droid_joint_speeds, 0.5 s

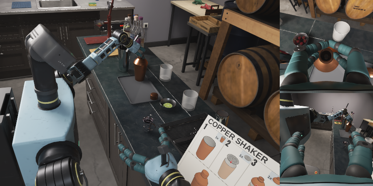R joints 12 43 21 124 -38 90 -136, 306 -183 309, -19 98 -7, 98 20 10, 112, tips 19 -66 131, 19 66 131, -19 66 131, -19 -66 131. L joints 36 61 7 70 -130 70 -93, 569 669 190, 72 27 -64, 36 -93 0, 0, tips 19 10 125, 19 -1 121, -19 -24 130, -19 23 130. Torso joints 718. Base. Camera 131 -642 812, 26 79 -55, 96 -28 6

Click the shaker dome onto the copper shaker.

[0.01, 0.00, -0.02, -0.01, -0.01, -0.01, 0.00, 0.00, 0.000, 0.000, 0.000, 0.000, 0.000, 0.000, 0.000, 0.000, 0.000, 0.000, 0.000, 0.000, -0.02, -0.01, -0.01, -0.02, 0.00, -0.04, -0.01, 0.78, 0.000, 0.027, 0.010, 0.000, -0.035, 0.018, 0.000, -0.037, 0.025, 0.000, 0.040, 0.025, -0.001, 0.000, 0.000, 0.000]
